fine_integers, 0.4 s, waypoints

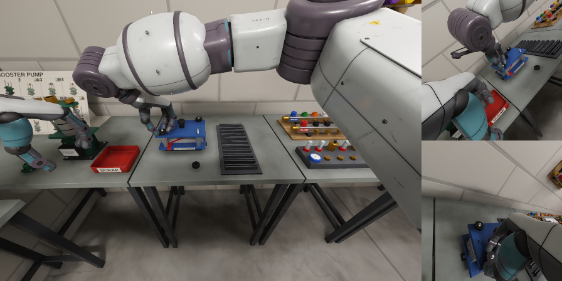R 729 173 937, 2 -2 -100, 71 -70 3, 20, tips 22 33 152, 34 72 154, 9 76 155. L 534 345 997, 1 0 -100, -95 30 -1, 60, tips 21 -18 153, 30 -98 154, 5 -98 154. Base. Head -1 37. Camera 269 -3 1230, 79 -2 -61, -2 -100 0
72921,17296,93707,28746,12031,181,1995,2207,3327,15208,3376,7173,15400,922,7551,15533,53382,34500,99743,-18613,25280,-86,6010,2137,-1761,15285,2980,-9812,15417,540,-9811,15407,0,0,0,-245,6536

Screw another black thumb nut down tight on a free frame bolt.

72596,17424,93607,28771,11967,137,2209,2153,3276,15206,3382,7305,15404,924,7619,15585,53289,34557,99775,-18610,25274,-103,6046,2146,-1743,15286,2974,-9893,15410,536,-9817,15402,6,0,-4,-256,6536
